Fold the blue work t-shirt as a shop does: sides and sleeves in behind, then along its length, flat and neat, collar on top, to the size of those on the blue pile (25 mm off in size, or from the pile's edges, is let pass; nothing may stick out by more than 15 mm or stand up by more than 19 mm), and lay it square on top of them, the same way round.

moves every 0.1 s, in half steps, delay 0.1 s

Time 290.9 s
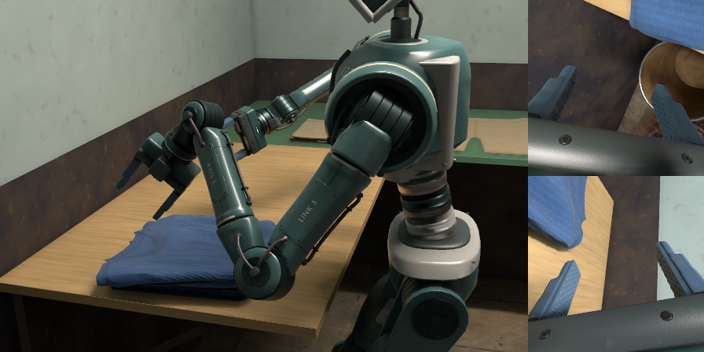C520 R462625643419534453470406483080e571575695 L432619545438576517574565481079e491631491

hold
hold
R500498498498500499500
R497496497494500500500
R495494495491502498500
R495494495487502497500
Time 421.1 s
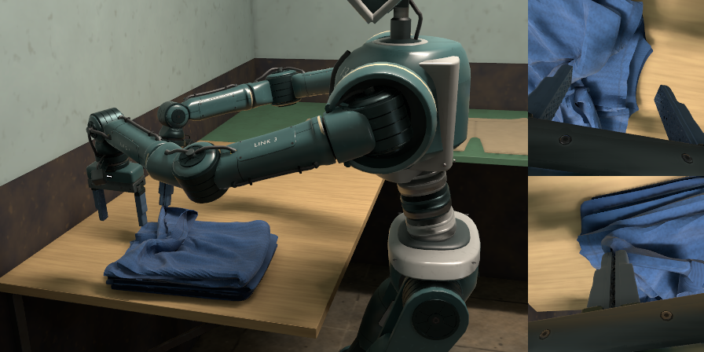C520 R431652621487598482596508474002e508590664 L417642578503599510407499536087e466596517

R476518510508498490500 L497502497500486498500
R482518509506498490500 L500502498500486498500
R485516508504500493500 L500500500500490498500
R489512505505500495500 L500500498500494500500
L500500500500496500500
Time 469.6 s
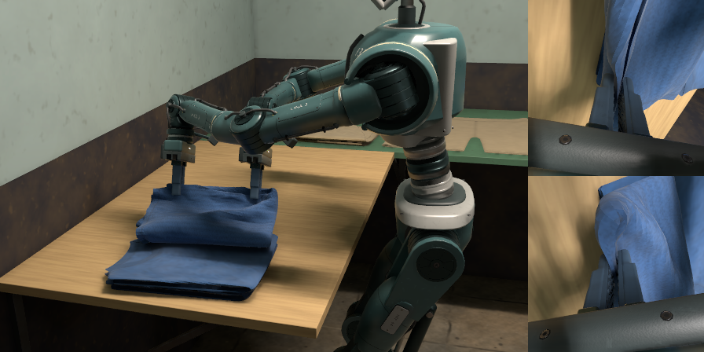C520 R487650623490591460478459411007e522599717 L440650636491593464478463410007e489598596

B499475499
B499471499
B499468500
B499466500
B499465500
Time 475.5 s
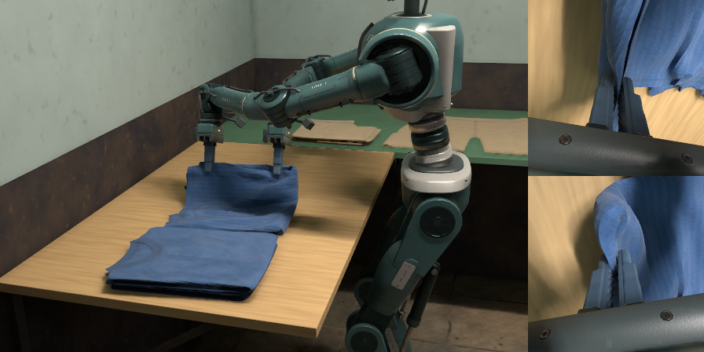C520 R503657680491593465477464410007e538601770 L455656694492595469477468408007e505600651

R501528514506500499500 L503528514508500498500
R501530512506502499500 L503530512508500498500
R501530512508500498500 L500530510508500500500
R502528510508500498500 L500530510508500500500
R502528510506500499500 L500528510508500498500
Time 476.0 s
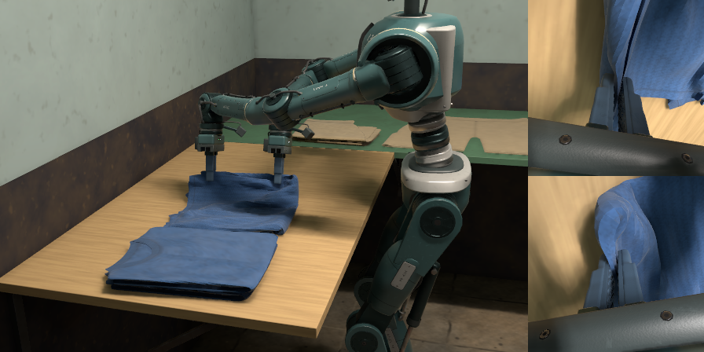C520 R503664684493595471477470407007e538603769 L456664697494597476477475406007e507602652

R500530510506500499500 L502528510506500499500
R500528508506500499500 L502528510506500499500
R501524506506500499500 L500526506506500499500
R501518504 L499518504506500499500
R501512504504500499507 L500512502504502499507
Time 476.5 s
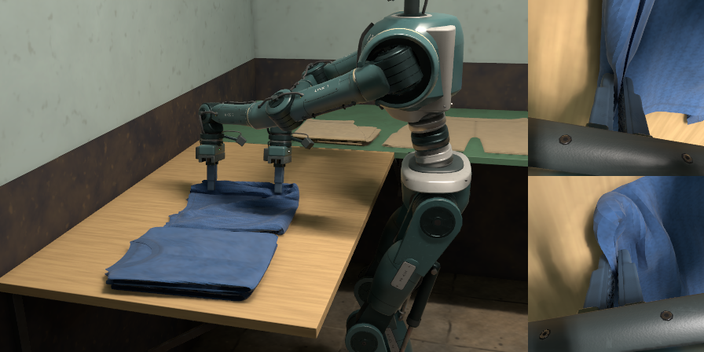C520 R503672686494597476477475406007e539605767 L456671699496598482477481405007e509603655

R501506504506500499500 L500506502506500499500
R501500504508500498517e490490492 L499502504506500499513
R499496504e493490498 L499500504504500499500
R500498506502500500511e499494502 L501498506502500500511
R502500508 L502498508
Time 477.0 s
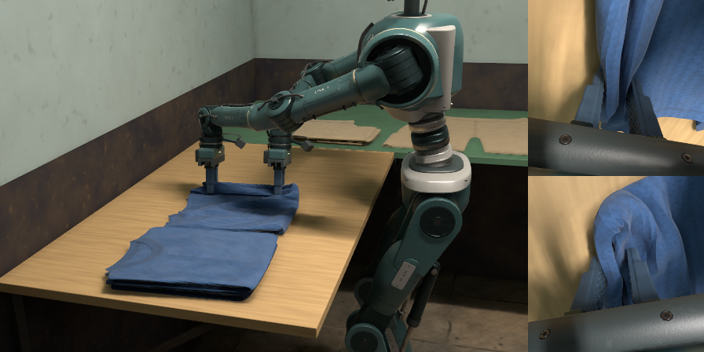C520 R504672687495598480476479405028e538604766 L456672700497599486476486404028e509603654

R501498506500500500503 L502498508500500500503
R501494506 L501494506502500500500
R501488506502500500503 L500488502502500500503
R501480504504500499500 L500482500504500499500
R501474504506500499504 L500474502506500499504
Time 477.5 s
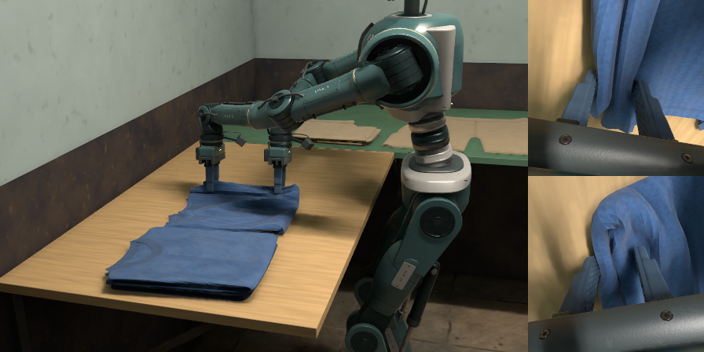C520 R504671689495598481476480405039e538603768 L457670702497599487476487404038e508603653

R503470505506500499500 L500470502506500499500
R501468506508500498500 L500468502506500499500
R501466506508500498500 L500466502506500499500
R503466503508500498504 L500466502506500499504
R501466506510500498500 L501468498506500499500
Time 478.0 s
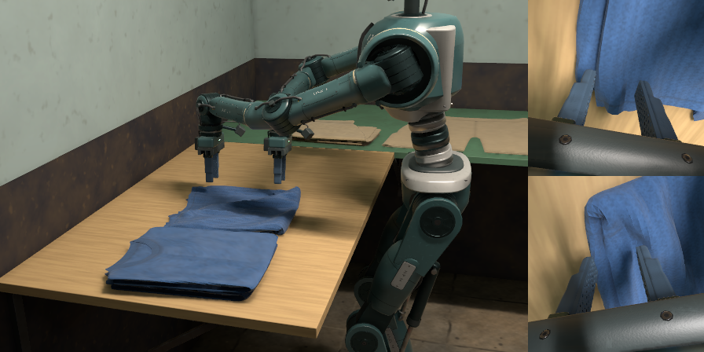C520 R504663690497599486476486404043e536599767 L457663702498600493476492403042e506604648

R501468506510500498500 L501468498506500499500
R501466504510500498500 L502468493504500499500
R501466504510500498503 L502466493504500499503
R501468504508500498500e487474491 L502470493504500499500e488494478
R500472502508500498500 L502472493504500499500
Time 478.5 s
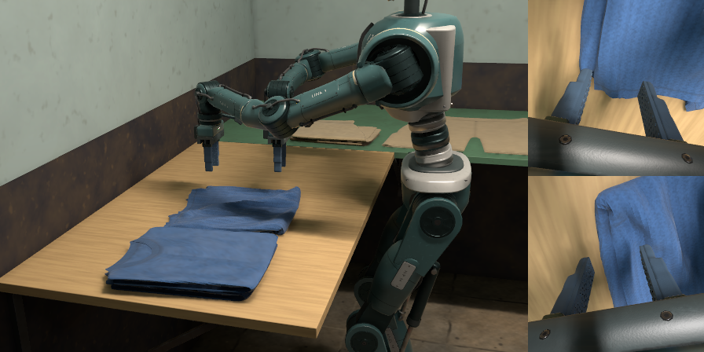C520 R505653691499600496476496403050e532592765 L457653701499600498476497403049e503604642

R500478502506500499500 L500478494504500499500
R500484502503500497500 L501484496
hold
R498498500502500500500
hold
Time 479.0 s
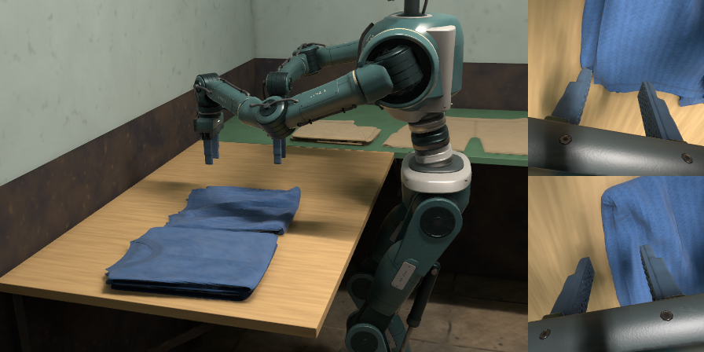C520 R505649692500600499476499403050e531589764 L458649700500600500476500403049e502603640

hold
hold
B500503499
B501509498
B502516497
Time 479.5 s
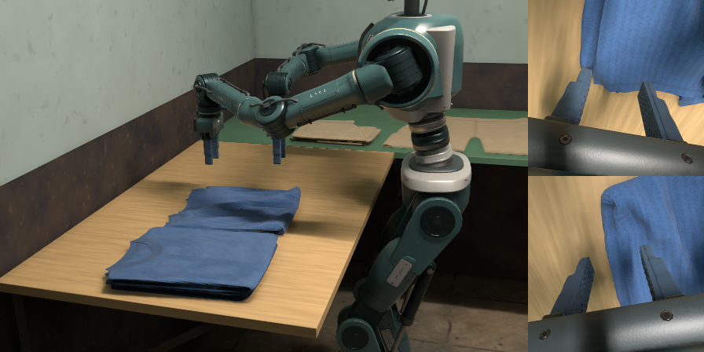C520 R505649691500600500476500403050e530589763 L457649699500600500475499403049e502603639

B503521496
B503526494
B503530493
B504533493
B504535493
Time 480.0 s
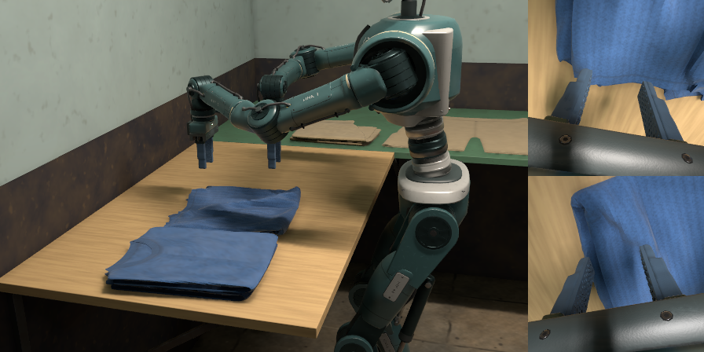C520 R500649679500600500474500403050e527589750 L453649688500600500473499404049e496603627

B505536493
B504535493
B504533493
B504530493
B503526494
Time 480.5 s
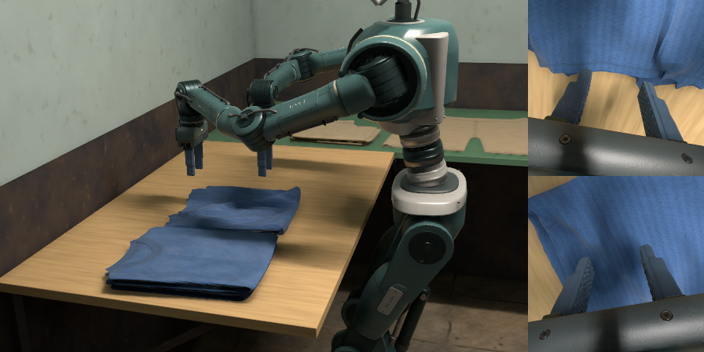C520 R494649666500600500471500404050e523589737 L447649676500600500471500404049e489603615

B502521495
B502515497
B501509498
hold
hold
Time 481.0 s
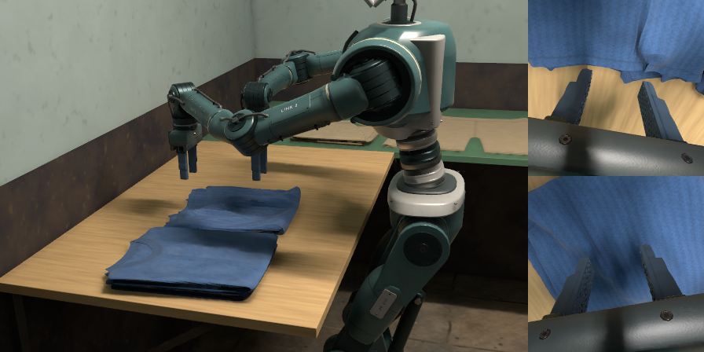C520 R490649659500600500470500405050e520589729 L444649669500600500470500405049e484603607

hold
hold
hold
hold
hold
R499498503500496500500 L499498496500504500500
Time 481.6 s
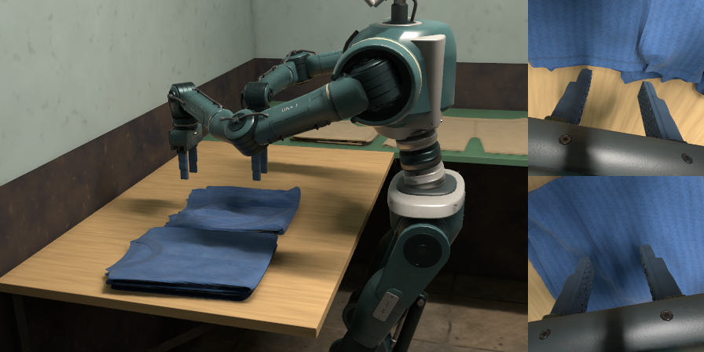C520 R491649659500600500470500405050e521589729 L444649670500600500470500405049e485603607

R498498507500492500500 L499498492500506500500
R495496510500488500500 L498496488500510500500
R493494513500486500503 L500496485502514499503
R493492517500482500500 L498494482502518499500
R491492519500478500500 L497494476502520499500
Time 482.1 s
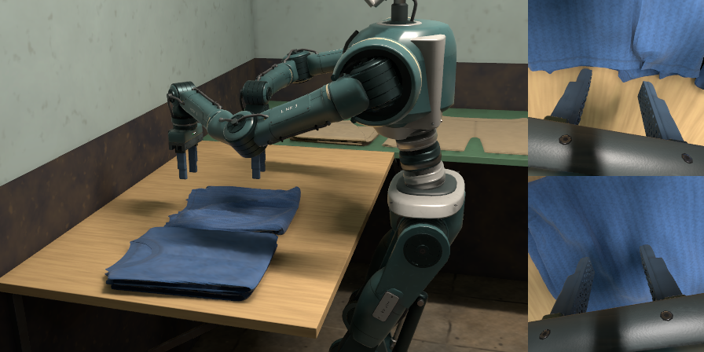C520 R490648661500600500478500402052e521588730 L444648667500600500463500407052e484604604

R488492523500474500500 L496492474502524499500
R486492528500472500503 L495492472503526501500
R484492528500470500500 L495492472503528501500
R482492529500470500500 L495494472502528499503
R482492529500470500500 L494494475502528499500
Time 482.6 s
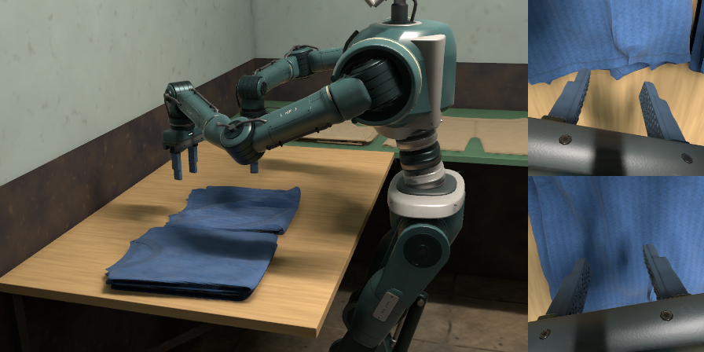C520 R486646667500600500502500400056e523586734 L442646660499600502443502418052e482605596

R480492529502468499503 L494494475502528499500
R478494530502468499500 L495494477502528499500
R480496529500468500500 L494494475502528499503
R480498529500470500500 L493494477503530501500
R477498528500470500504 L493496479503530501500
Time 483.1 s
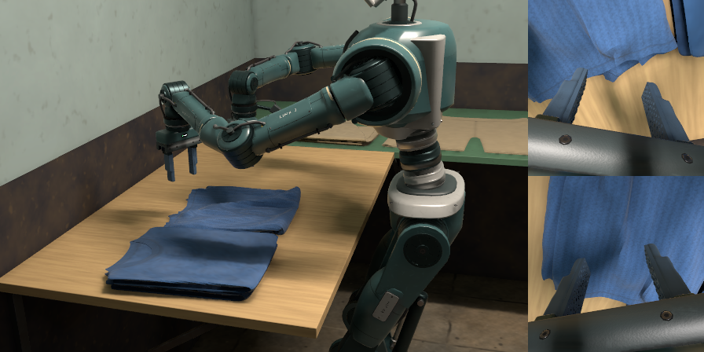C520 R481644675500600500531500405059e525584737 L441644654500600504423503436058e481605589

R476500529501470502500 L493498479502528499500
R474500529499468503503 L493500479502528499504
R472500530499468503500e504490507 L494500481503528501500
R472500530499468503503 L494500481501528502503
R472500530498470501500 L494500481500528500500
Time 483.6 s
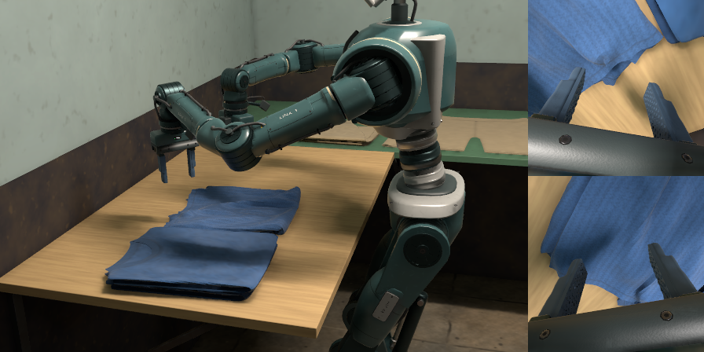C520 R473644684499600499560500420068e527582740 L439644648501600507408503462065e480604582

R470500531498470501500 L493500483500528500504
R468500531499468503500 L491500484501528502500
R466500532499468503505 L491500484501528502503
R465502530499470503500 L491500484501530502500
R465502530499470503500 L491502486501530502503
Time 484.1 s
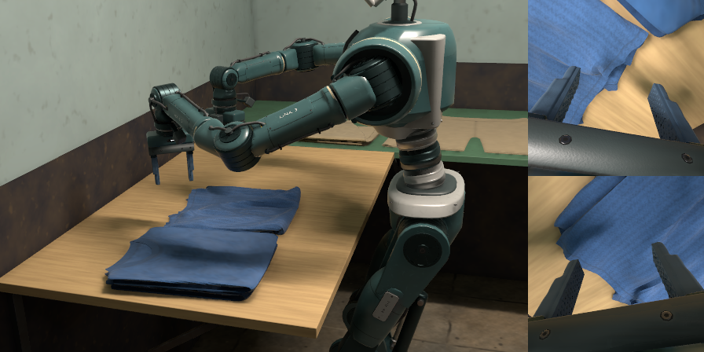C520 R466644692498600497578499438074e527582740 L437644643501600507401502485072e480603580

R464502530498470501500 L489502487501528502500
R464502530498470501505 L490502488501526502500
R467502527499472503500 L493502490501524502500
R470502524499476503500 L493504492500522500504
R474502519499480503500 L494502494500518500500
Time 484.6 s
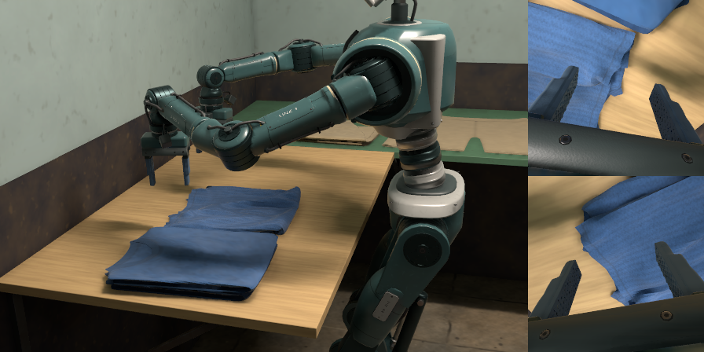C520 R455645700498600494593499463079e524583736 L434644640501600507401500513079e479602577

R478502517501482502500 L494502495501516502500
R483502514500486500500 L494502495501512502500
R488500510500492500500 L497502497500508500500
R493500504
hold
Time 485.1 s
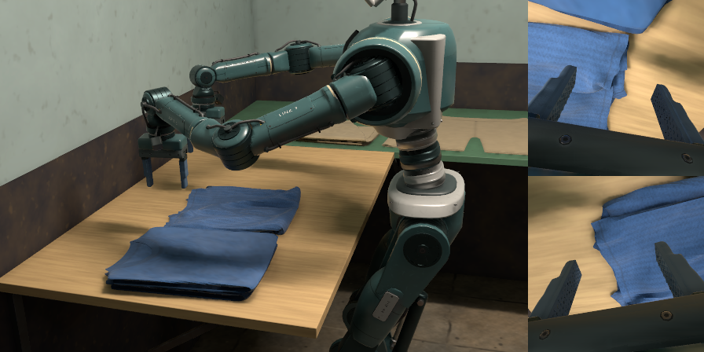C520 R451645704499600493597499476079e523583734 L433645639502600507403500524079e479601577

hold
hold
R497504499500498500497 L500504500500500500497
R497510499500498500492 L502510499500500500492
R496518495 L504518501
R494522495501500497493 L507522502497500499493
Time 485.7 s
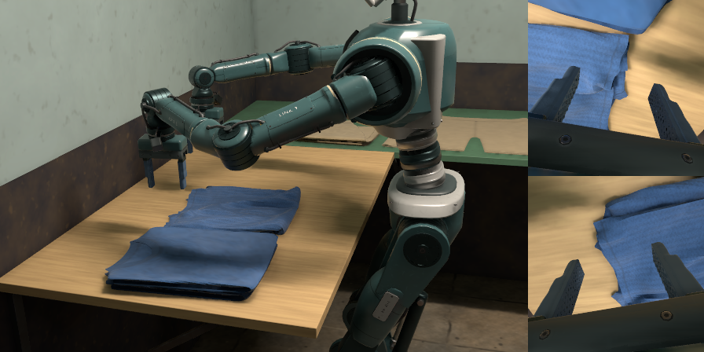C520 R450646704499600493597500476071e522584733 L433646639502600507403500524071e479602577

R494528494 L509526501
R491532492501500497492 L509530501497500499492
R492532494501500497500 L509532501497500499500
R494532494501500497493 L507532502497500499492
R494534495501500497500e489506478 L506532500497500499500
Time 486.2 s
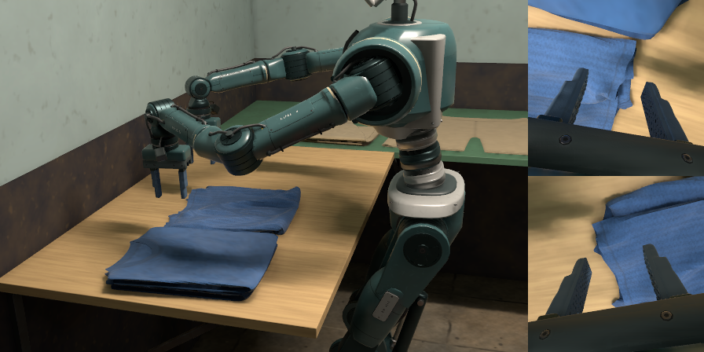C520 R448653702501600494597498476056e520587728 L435653639503600505403502524056e480605577

R495534497501500497493e489506478 L506532500497500499493
R497532499501500497500e489514478 L504532501
R499534498501500496500 L502532499497500499500
R497534499 L502534499
R498534501 L500534500
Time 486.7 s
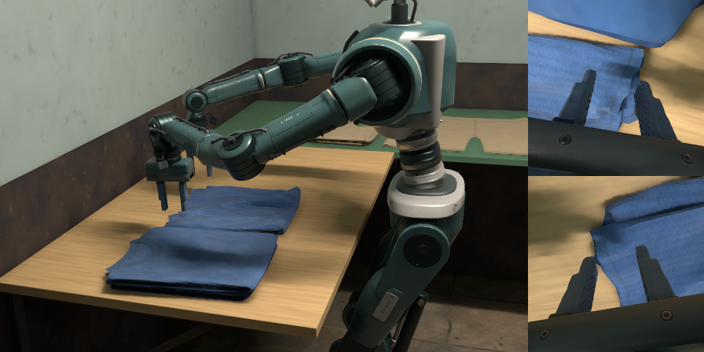C520 R448662701504600495597495476042e517590722 L437662639504600503403503524042e482608579

R501532502 L500532500
R500532500499500498500 L500530500
R500530500 L500530500
R499528498 L500526500500500500497
R500520500 L500518500
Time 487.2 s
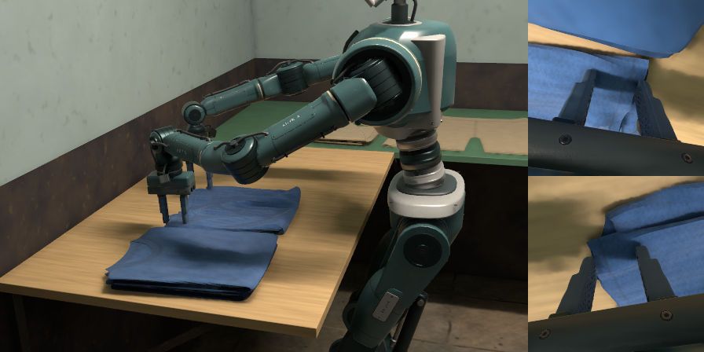C520 R448672701505600495597493476042e516596716 L437671639504600502403504524042e484611581

R500512500500500500497 L500512500
R500506500
hold
hold
hold
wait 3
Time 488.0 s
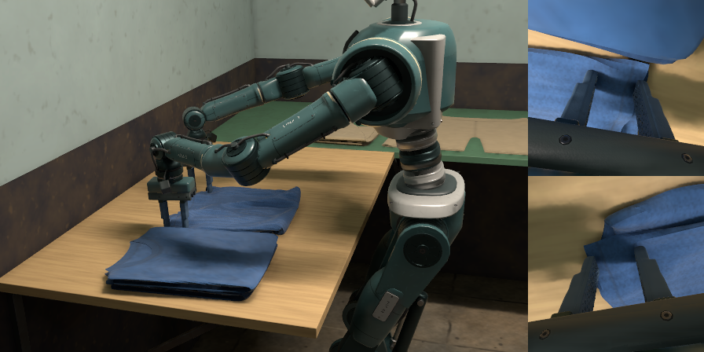C520 R448674701506600495597493476039e516597715 L437673639504600502403504524039e484612581

L500502500
R500504500 L500504500
R500506500 L500506500
R500506500 L500506500
R500506500 L500506500
R500506500 L500508500
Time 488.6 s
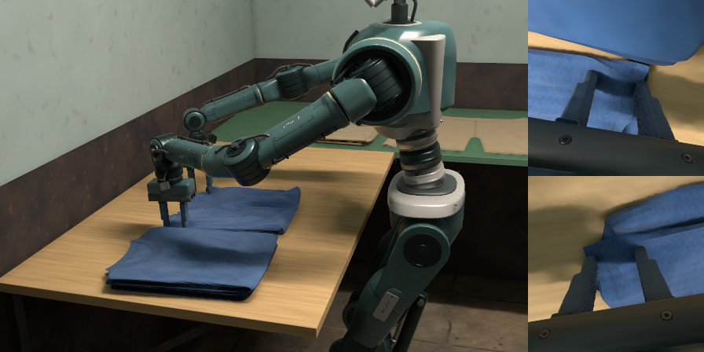C520 R448675701505600495597493476039e516597714 L437674639504600502403504524039e484612581

R500506500 L500508500
L500508500
R500504500500500500494 L500506500500500500494
hold
R500506500 L502506499
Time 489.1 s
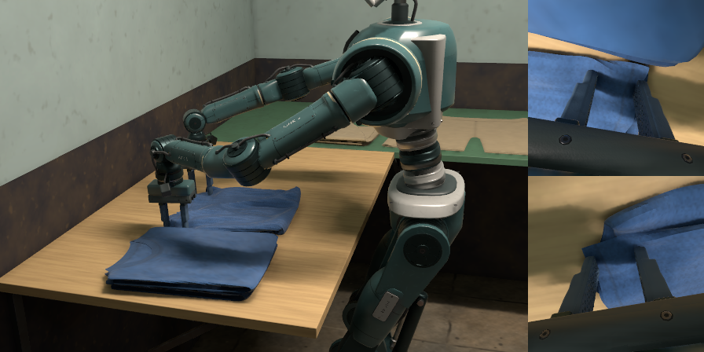C520 R448676701505600495597493476039e516598713 L437675639504600502403503524033e484612582

hold
hold
L499508498
R500506500502500499495 L499508498500500500495
hold
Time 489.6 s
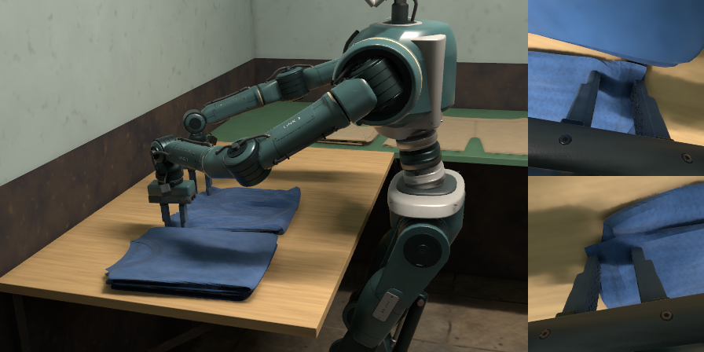C520 R448676701505600495597494476029e516598713 L437675639504600503403503524028e484613582

L502506499
hold
R500506500500500500494 L502508499499500498494
hold
hold
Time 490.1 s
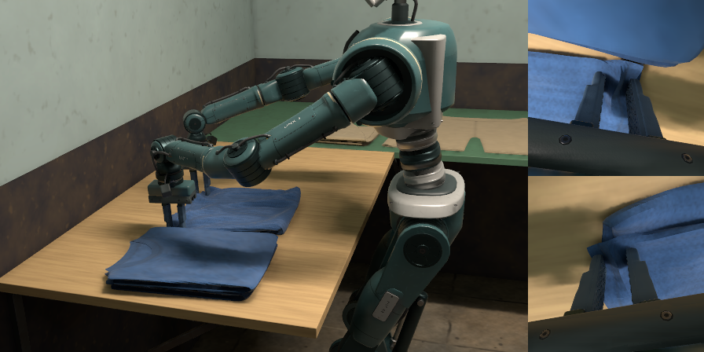C520 R448676701505600495597494476023e516598713 L437675639504600503403503524023e484613582

hold
R500506500500500500495 L501508497500500500495
hold
hold
hold
R501506502499500498494 L502508499499500498494
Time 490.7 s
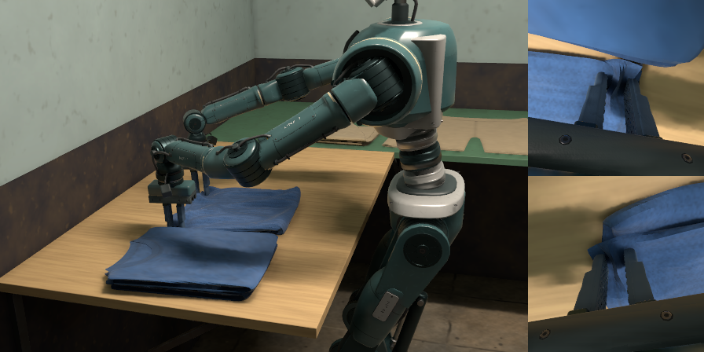C520 R448676701505600495597494476019e516598713 L437675639503600503403502524019e484613581

hold
R500506500500500500500
hold
R500506500500500500496 L502506499499500498495
hold
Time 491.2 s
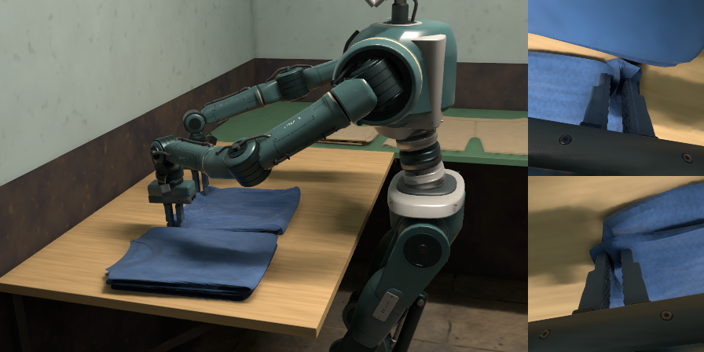C520 R448676701505600495597493476009e516598713 L437675639504600503403503524009e484613581

L500508500
hold
R500506500500500500497 L500508500500500500497
hold
R500506500500500500505 L499506498498500501504
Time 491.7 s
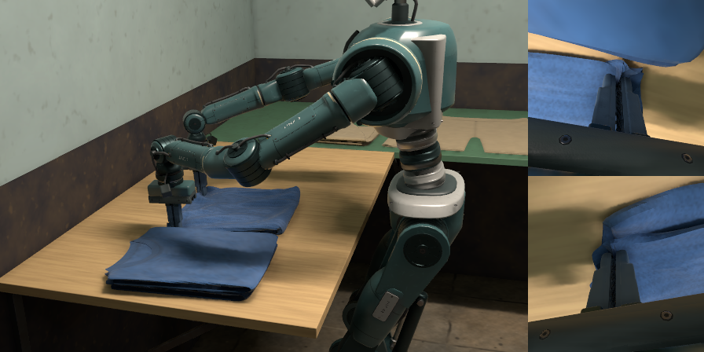C520 R448677701505600495597493476003e516598712 L437676639504600503403503524003e484613582

hold
R500508500502500499495 L500508500499500498495
hold
R500506500
hold
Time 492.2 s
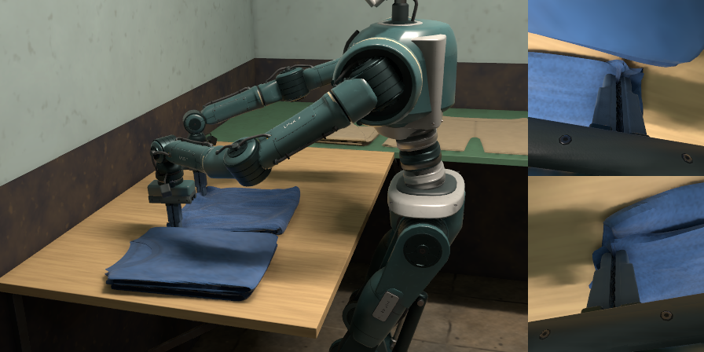C520 R448677701505600495597494476002e516598712 L437676639504600503403503524003e484613582

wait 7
R503500501 L501502497500500500500
R503494501501500502500 L501494497
R504484501 L502486499501500502500
R506474500499500504500 L504478501
R511466501500500506500 L508470499501500502500
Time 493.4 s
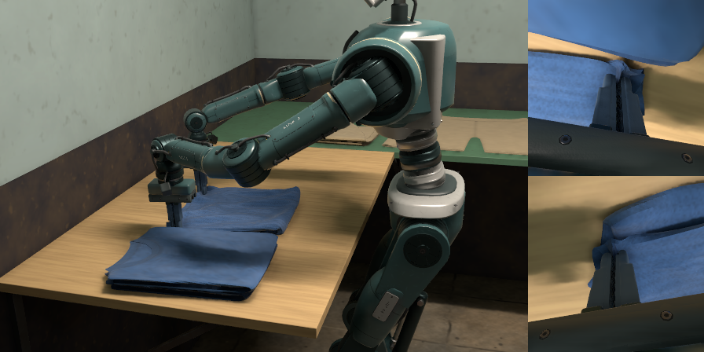C520 R448675701504600496597495476002e517597716 L437674639503600503403503524003e484612581

R515464501500502506500 L510464499501500504500
R519462500502502508500 L514462498502500506500
R525462498502500508500 L518464496502500506500
R529466499502500506500 L522466497500500506500
R531468499500500506500 L524468497500500506500
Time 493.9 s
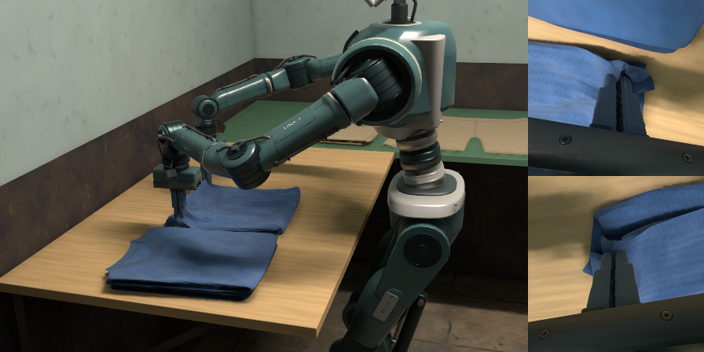C520 R452665701497600497597502475002e522593730 L440665639499600504403498524003e484612575

R533470498500500506500 L529472497502500506500
R537472497502500506500e527480540 L530474495502500506500
R539476496502500508500e527478538 L534476494502500508500
R539482496502500508500 L536480493502500508500
R541486497502500506500 L536486495502500506500
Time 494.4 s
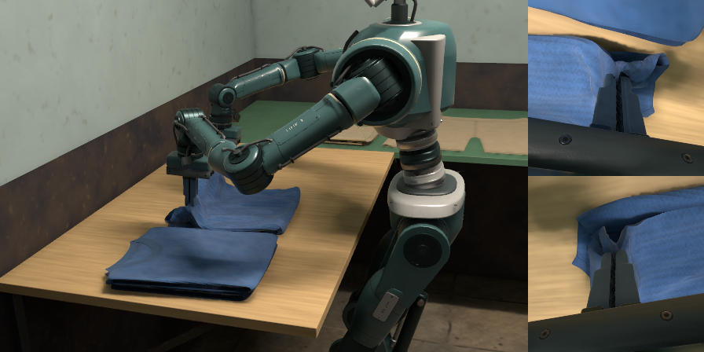C520 R461657701491600499597509475002e530588742 L448657637492600505403491524003e485612567

R543488497502500506500 L538488494500500506500
R542490495502500506500 L540490494500500506500
R544490492501498504500 L540490494502500506500
R544492492501498504500 L537492492501500504500
R544494494500500506500 L539494492501500504500
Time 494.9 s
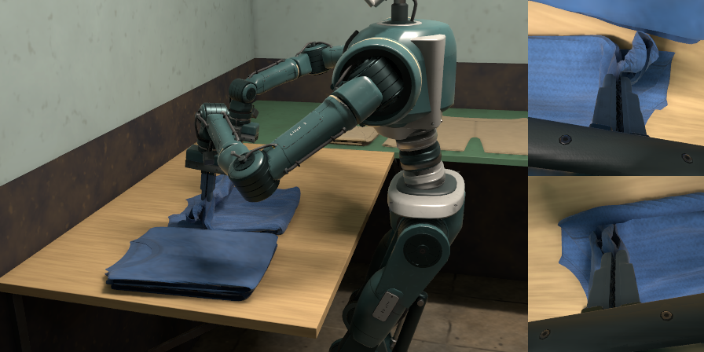C520 R473654699485599500596514476002e537586749 L459653636486599507404485524003e488614561

R544496494500500506500 L539494492501500504500
R540496494501500504500 L537496492502500506500
R534498494501500504500 L532498494
R528498495 L526500496499500503500
R522500497501500502500 L520500496499500503500
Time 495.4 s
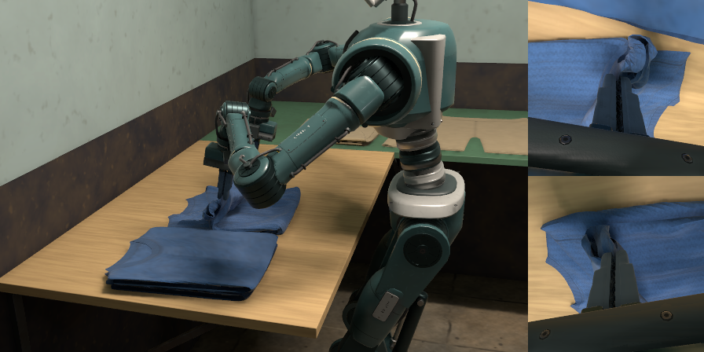C520 R484652698480598501595520476002e545586755 L469652633482598508405480524003e491615556

R516500497 L514500498
hold
L502500499
hold
R500500500
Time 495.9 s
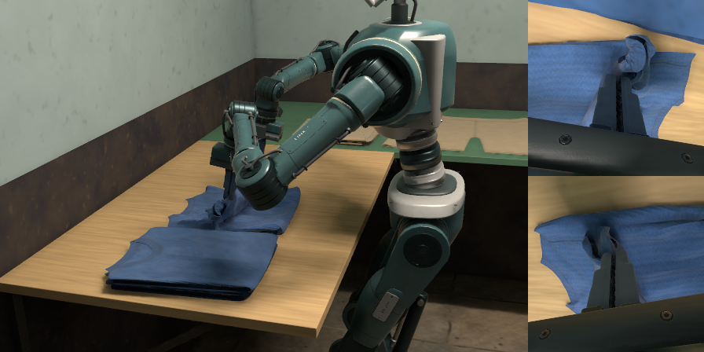C520 R487652697480598501595520476002e546586755 L472652633481598508405480524003e491616556

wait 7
B497500500
B486499502
B471498504
R504496499501500502500 B457497506
B447496507
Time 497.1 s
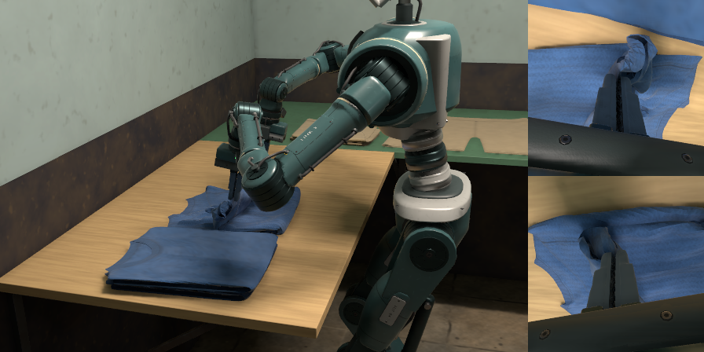C520 R494653695480598501595520477002e555586752 L479652630481598508405480523003e503616552

R502500499 B444496508
B447497507
B455497506
B468498504
B485499502
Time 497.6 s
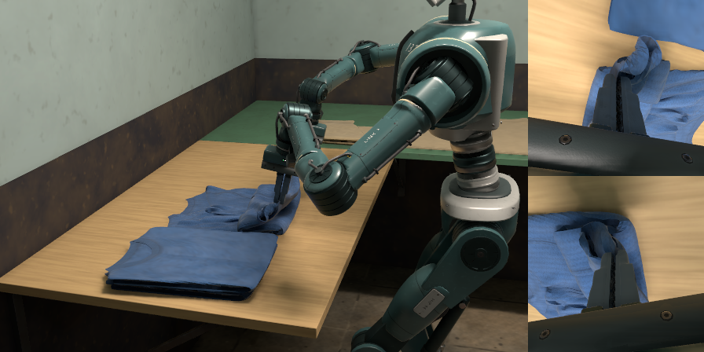C520 R518652687479598501596521479002e575586746 L505652622480598507404479521003e526616545

hold
hold
hold
hold
hold
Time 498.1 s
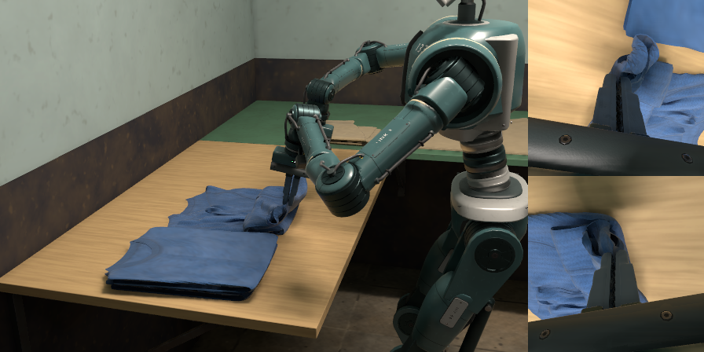C520 R521653686479598500596520479002e578586746 L508652621481598507404480520003e530616544

hold
hold
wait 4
R504500501 L504500501
R511500501 L510500499
R519500501 L516502500
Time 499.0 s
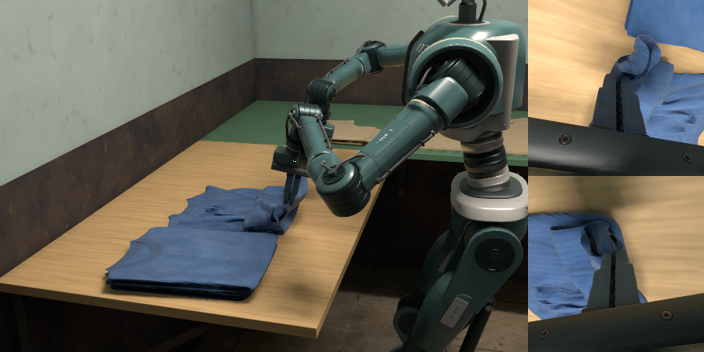C520 R522652686479598500596520479002e578586746 L509652621481598507404480520003e530616544

R523502502499502498500 L521502500499502498500
R528504503 L525504501
R534504503499502498500 L532506502499502498500
R538506502 L535508499499502498500
R538506502499502498500 L535508499499504498500
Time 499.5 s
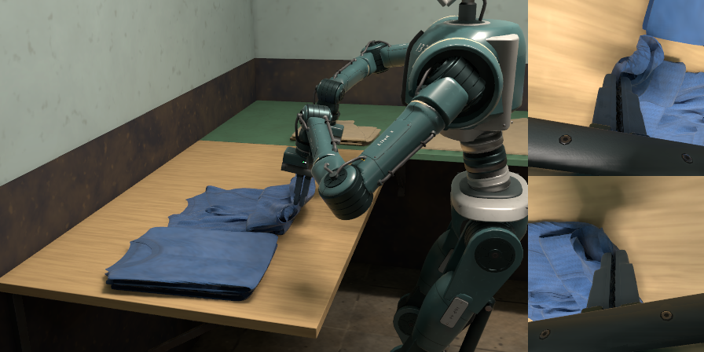C520 R530653686480598500596519478002e583587749 L516653621482598507404481522003e532618544

R537508500 L534510497499504496500
R539510497501502498500 L534512497
R539512497501502496500 L534514495499500496500
R538514496499502496500 L533514493499500496500
R536516494499502496500 L531518493499500496500
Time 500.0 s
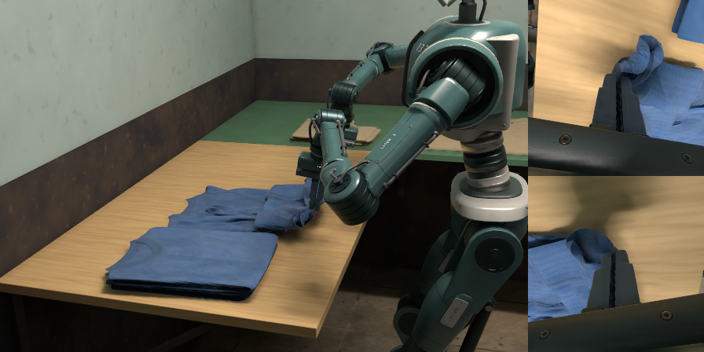C520 R541656686483599501596516476002e587588750 L525656619485599507404484524003e535620542

R533518493499500496500 L531520493499500496500
R531522493498500494500 L529522492499500496500
R531524493 L527524492500500494500
R529524494499500496500 L527524492
R529526494498500494500 L527526492499500496500
